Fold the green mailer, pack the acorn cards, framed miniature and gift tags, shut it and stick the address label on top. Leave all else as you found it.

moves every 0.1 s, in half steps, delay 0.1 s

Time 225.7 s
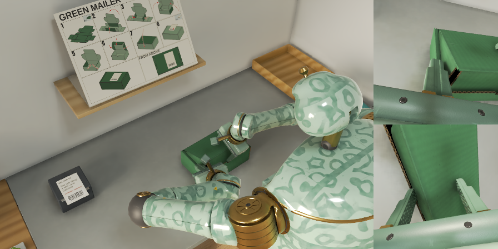C544 R530783500481595526443468576071e607744513 L506784484459549577588499547000e469735406

R507500492471500477505
R506498491472500478500
R506500491472500478500 L500508497
R506508491475500483500 L496496491
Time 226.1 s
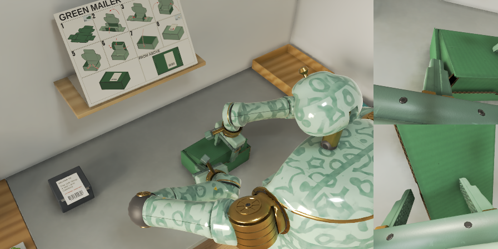C544 R532783499494599509440489579076e603739513 L506784484459549577588499547000e469735406

R504516492481500487500 L490478480
R504522495490500493500 L490460453498502501500e476478463
R503524498496500498503 L495452432e472476451
R503520498 L499468451500502500500e483486463
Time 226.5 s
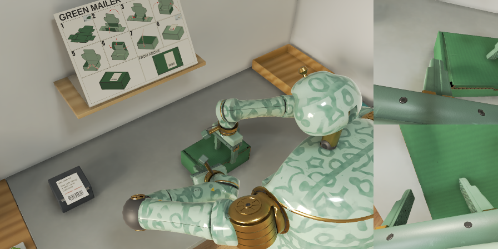C544 R532787498500600500439500580079e602741512 L504776473460550577589500546000e465732399

R502514499 L500486480
hold
hold
R501508502
hold
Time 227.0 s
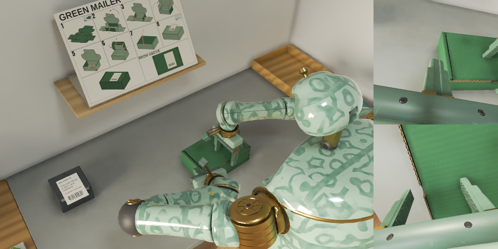C544 R532788498499600501439499580078e603741512 L504775472461550577589500546000e464731397

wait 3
L498502501
hold
hold
L500500503
hold
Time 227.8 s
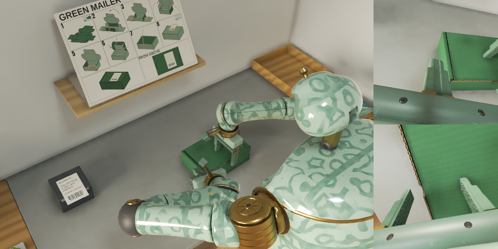C544 R532788498499600501439499580078e603741512 L504776473461550577589500546000e464731397

R502502499499500498497 L497500500498502504510
R501478502 L478500491495508524506
R500448503497504500493 L455500483490516544500e485470483
R495428511498526504500 L430502472488520551508e477450465
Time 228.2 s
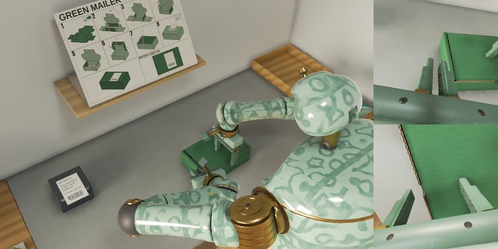C544 R532785498499600500440499580068e602738514 L501776472458547578590511542002e462728396

R493430520499548508485 L411504463488520548515e475454432
R489446535498560514500 L395508458489518545500e479470394
R485466548498562514486 L387510454489516543506e490484371
R485482558498562514500 L386508452491514541500e501490370
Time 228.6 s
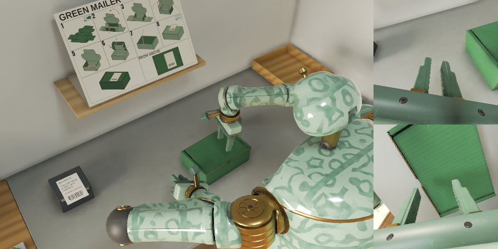C544 R530772504492600501471497596041e604730518 L481777464454538580585545527023e458721375

R485492561498562514492 L387508454490514540506e510490386
R485496561498562514500 L388508456491516539500e516488404
R486498555499560513500 L388510456490516537506
R490500544499560513500e508508501 L385510455490514537500
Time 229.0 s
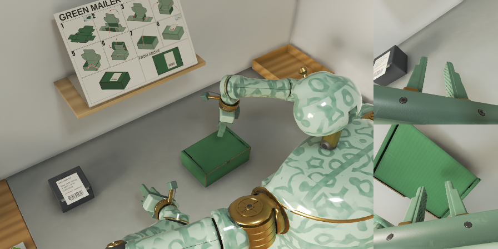C544 R526771518483598506522498597031e607730519 L454779454453529583568572513035e461718354

R492498530499558513500 L386510460491514539503
R497500517500538510500 L386510462491516539500
L389510467490518540500
R500500500 L393512472490518544500
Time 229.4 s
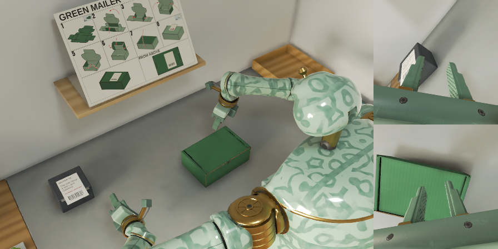C544 R526771522479597512548500588031e608731519 L432781446455523586549587503038e463717349

L401512483490518547500
L418514503488518548500
L439512518489518545500
L467508516494512529500
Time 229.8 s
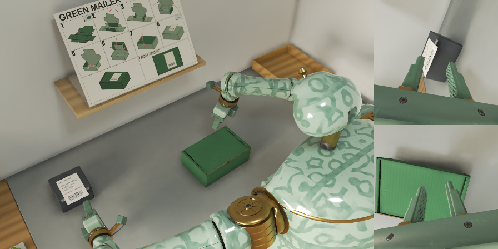C544 R525770522479597512548500588031e608731519 L412784444460516590517598491038e461721358

hold
hold
hold
hold
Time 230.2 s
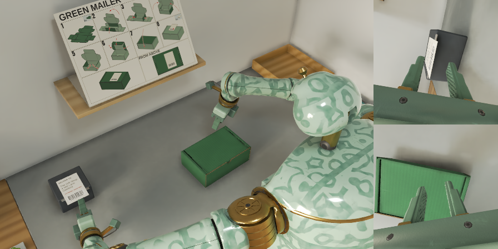C544 R525770522479597512548500588031e608731519 L409785446462514591508599488038e460722360

hold
L502498499
R500500500
hold
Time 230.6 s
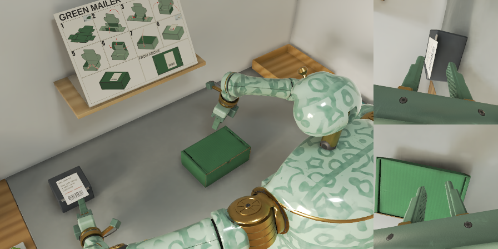C544 R525771522479597512548500588031e608731519 L409785446462514591508599489038e460722360

L503498500
R502500499
hold
L490500510498500501497
L472502530
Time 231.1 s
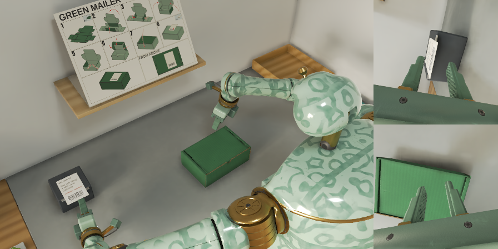C544 R525771522479597512548500588031e608731519 L409785446462514591508599488037e460722360

L468502544500500500485
L470504544
L481502531
L491498514
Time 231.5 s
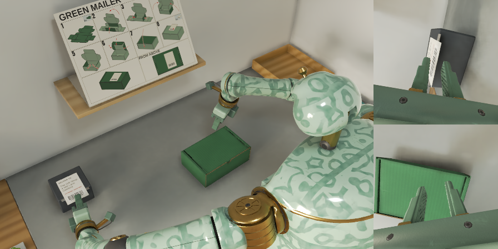C544 R525771522479597512548500588031e608731519 L403786455462514591507599488020e460726370

hold
hold
L502498499500500500480
hold
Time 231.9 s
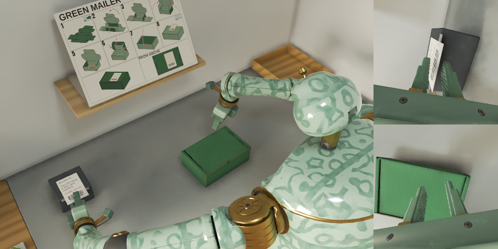C544 R525771522479597512548500588031e608731519 L402785455462514591508599488020e460726370

hold
hold
hold
hold
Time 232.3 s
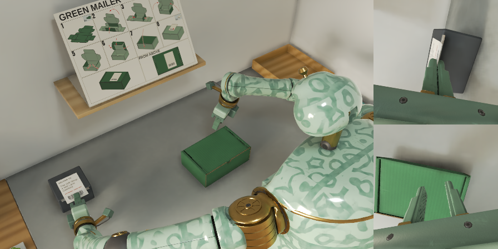C544 R525771522479597512548500588031e608731519 L402784455462513591508599489000e460726370

L500490497
L502468496
L502436493
L511420495
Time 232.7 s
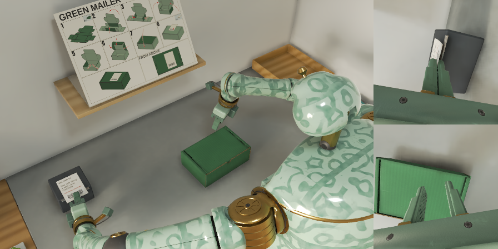C544 R525771522479597512548500588031e608731519 L402780455462514591508599488000e459721366

L543430508501498502500
L581450523e507472455
L610470531501498502500e506484468
L624482533e504494485
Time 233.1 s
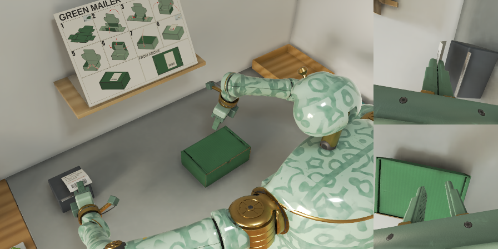C544 R525771522479597512548500588031e608731519 L417767459460513591507599489000e460715356

L628492533501498502500e500504497
L627494531502500503500e498510511
L628498530502500503500e495512526
L627496528
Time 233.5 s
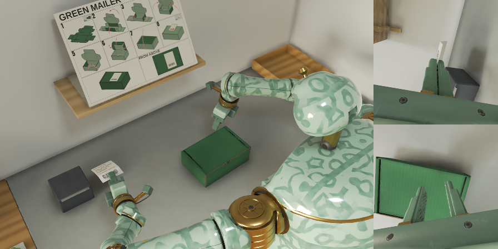C544 R525771522479597512548500588031e608731519 L441766464460512591506599489000e460716358

L626498527501498502500
L626498527
L629498527e500542572
L626498527503500500500e505548581
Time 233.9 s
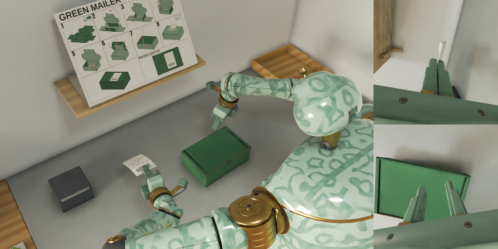C544 R525771522479597512548500588031e608731519 L471766471458512590506599489000e459723369

L630498529502498499500e515562591
L628500530e529576593
L622500535499498498500e543580592
L621502540499498498500e557584595
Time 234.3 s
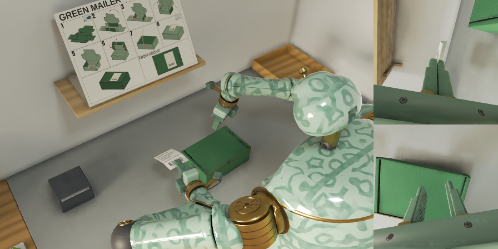C544 R525771522479597512548500588031e608731519 L498766477457513590506599489000e465738389

L619504551498498497500e574582597
L615508559496498495500e584574595
L603508566495498496500e587556588
L587510568495498496500e582538579
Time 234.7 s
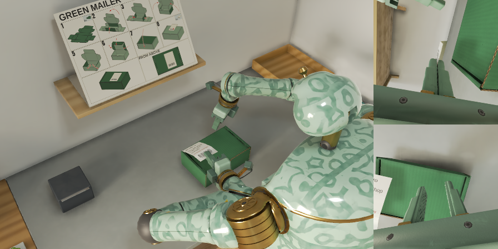C544 R525771522479597512548500588031e608731519 L519768488457516589509599487000e481753409

L568512566496498495500e571522567
L550512558496498495500e556510553
L528506534
L508502511499500498500
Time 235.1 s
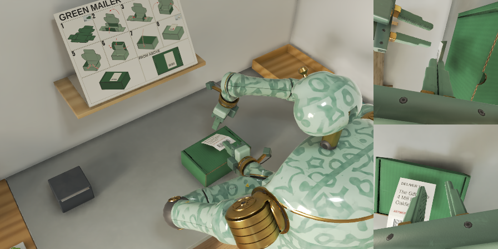C544 R525771522479597512548500588031e608731519 L532770501455520587512598484000e494757420

hold
hold
L500498500
hold
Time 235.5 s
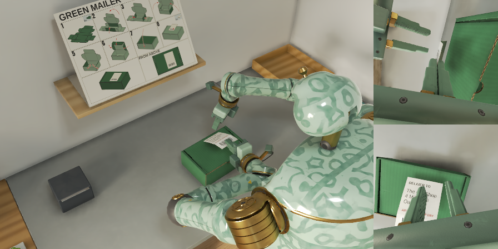C544 R525771522479597512548500588031e608731519 L533770502455521587513598483000e494757420

L501514504496500498500
L502540513488500491500
R492512493 L504556512485498489500
R480536483 L507556502485498489500
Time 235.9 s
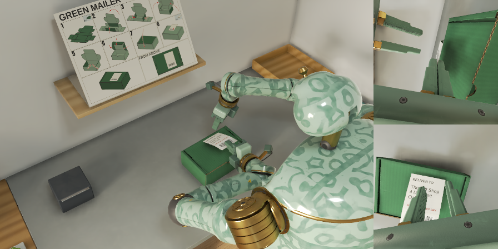C544 R525772522479597512548500588031e607731519 L533777504456528585517596477000e495758420

R475556476500498500500 L505540494490500493500
R480564480
R490558490 L500504497
R495550496
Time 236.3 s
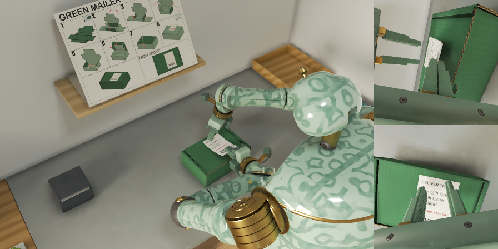C544 R521784518479597511547500588031e604738515 L533782503457533584520594473000e496759419

R499532498
R500516500
hold
hold
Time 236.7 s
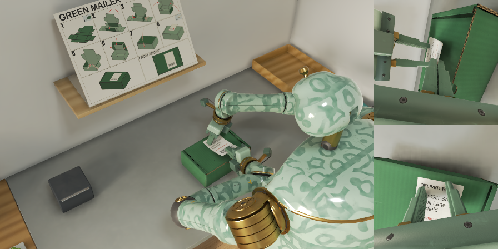C544 R521787518479597512547499588031e604739514 L533782503457533584520594473000e496759419

R500512500 L502498499499500498512e498494504
L502496499e496494505
Le498498501
L500494497
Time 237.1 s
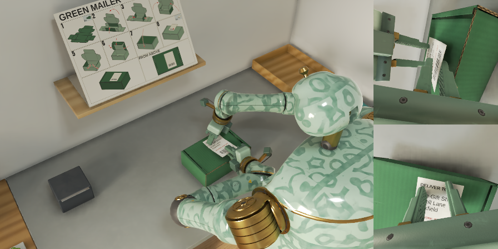C544 R520787518479597512547499588032e604739514 L534782503457534584521594473012e496758420

L508486484
R502508499 L513480463500500500515
R504496495 L489482444
R509482488 L454484434501500502510e449498448
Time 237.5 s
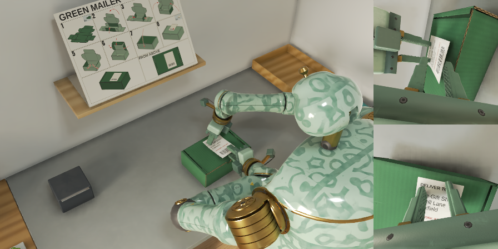C544 R521787518479597512547499588031e604739514 L534779496457534584521594472027e494761415

R518476474 L432482428e429482438
R529482462 L423476425500500500505e422470428
R527500465 L418474426e422460421
R516518478 L416470430e425450418
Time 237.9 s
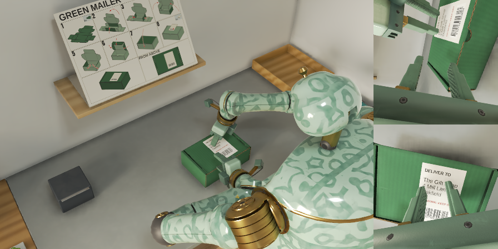C544 R525784512478597512547500588031e608739516 L519774480458534584521594472042e479755400

R507526490 L422470441e436446423
R503524498 L433472450e449446431
R502514499 L460482470e471466457
L485494489501498502503e491488484
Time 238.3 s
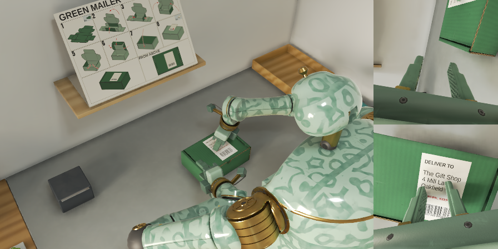C544 R526787510478597512547499588032e609741515 L506769470458534584521594472042e468745387

L496500501e499500498
R502510499
R505496496
R509484488
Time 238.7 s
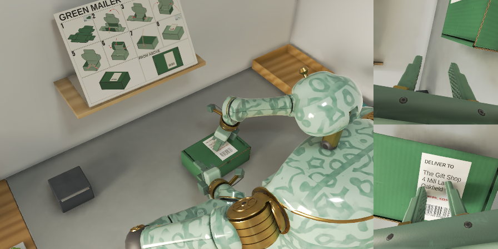C544 R526787510479597512547499588031e609741515 L506769470457534584520594473045e468745386

R519478476
R529482462
R525500467
R516518478
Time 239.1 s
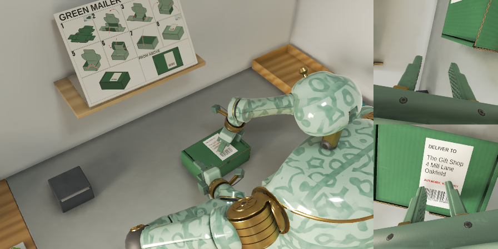C544 R531784504478597512547500588031e612740516 L506769470457533584520594473045e468745387

R507526490
R502524496
R502514499
hold
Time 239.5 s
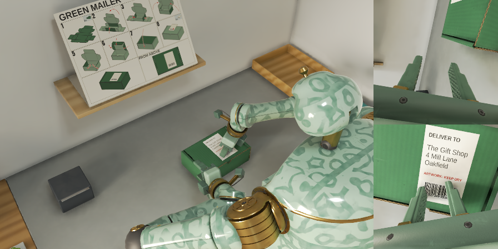C544 R532787503478597512547499588032e613742516 L506769470457533584520594473045e468745387

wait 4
L498500501
hold
L498500501
hold
hold
R500486497
R505460496
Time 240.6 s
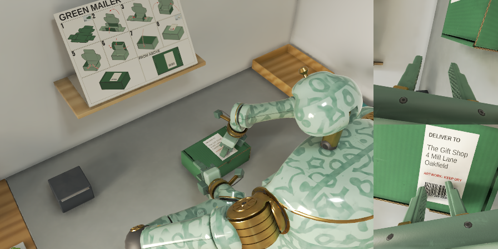C544 R532787503479597512547499588031e613741516 L505769470457533584520594473045e468745386

R513430498
R527420500
R554428510e542458526
R579444516e569466526
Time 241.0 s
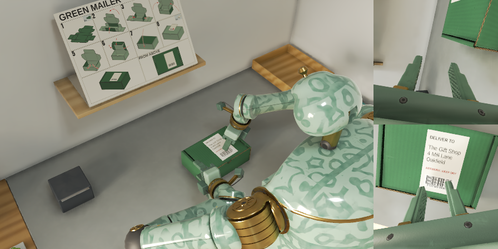C544 R536773503478597512547500588031e617732521 L505769470457533584520594473045e468745386

R597460521e590472521
R601472523e599476514
R597484521e600482504
R586492519e589488497
